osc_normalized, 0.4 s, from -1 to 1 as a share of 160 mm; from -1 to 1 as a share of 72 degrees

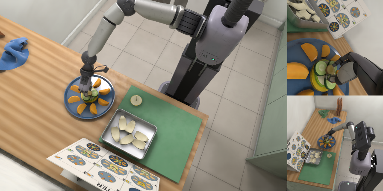R 483 -473 51, 2 0 -100, 99 16 2, 16, tips 13 18 104, 13 56 105, 6 37 53, -8 36 47. Base. Camera 801 -94 1016, -42 -11 -90, -44 89 10

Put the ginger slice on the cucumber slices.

[0.000, 0.000, 0.000, 0.000, 0.000, 0.000, 0.44, -0.001, -0.053, 0.000, -0.001, 0.055, 0.002, 0.000, 0.000, 0.000, 0.000, -0.003, 0.008, 0.000, 0.000, 0.000]
